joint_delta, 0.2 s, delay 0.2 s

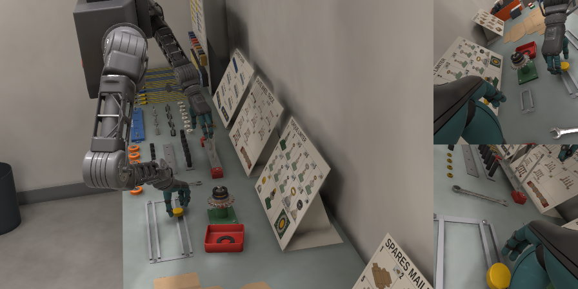R joints -23 43 -58 114 -21 -32 31, 130 -78 32, 1 -1 -100, 64 76 0, 60, tips 15 9 124, 24 85 126, 6 85 125, -10 40 66. L joints 68 76 -121 135 39 -23 7, 262 177 198, 1 0 -100, -34 94 -1, 96, tips 15 12 123, 23 -106 124, 6 -107 126, -10 -40 66. Torso joints 614. Camera 85 -1766 1024, 11 90 -41, 98 -16 -9

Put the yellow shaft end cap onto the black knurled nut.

R501491501481496512502499t500500500i500500500m500501500r500501499 Lt500500500i500500500m500499500r500500500
